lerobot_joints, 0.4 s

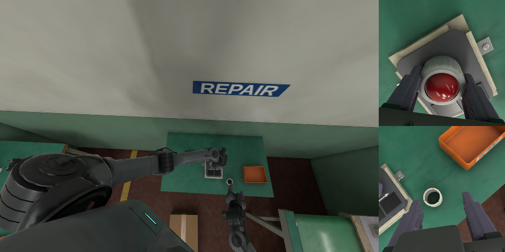R joints 4 48 -76 101 33 -41 54, 342 -227 120, 64 3 -77, 5 -100 0, 60. L joints 25 -8 -47 40 -27 -60 -116, 412 -39 47, 0 0 -100, -11 -99 0, 58. Torso joints 694. Base. Camera 208 35 1004, 33 24 -91, 59 -80 0
{"right_j1.pos": 4.2, "right_j2.pos": 48.3, "right_j3.pos": -75.8, "right_j4.pos": 101.2, "right_j5.pos": 33.1, "right_j6.pos": -40.6, "right_j7.pos": 53.8, "right_grip.pos": 64, "left_j1.pos": 25.1, "left_j2.pos": -8.2, "left_j3.pos": -47.3, "left_j4.pos": 40.2, "left_j5.pos": -27.1, "left_j6.pos": -60.3, "left_j7.pos": -115.8, "left_grip.pos": 61, "t1.pos": 694.0, "forward.pos": 0.0, "left.pos": 0.0, "turn_left.pos": 0.0}

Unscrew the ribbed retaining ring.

{"right_j1.pos": 4.2, "right_j2.pos": 48.3, "right_j3.pos": -75.8, "right_j4.pos": 101.2, "right_j5.pos": 33.1, "right_j6.pos": -40.6, "right_j7.pos": 53.8, "right_grip.pos": 64, "left_j1.pos": 20.6, "left_j2.pos": -9.7, "left_j3.pos": -41.1, "left_j4.pos": 43.4, "left_j5.pos": -14.9, "left_j6.pos": -64.3, "left_j7.pos": -81.4, "left_grip.pos": 51, "t1.pos": 693.8, "forward.pos": 0.1, "left.pos": 0.1, "turn_left.pos": 0.0}
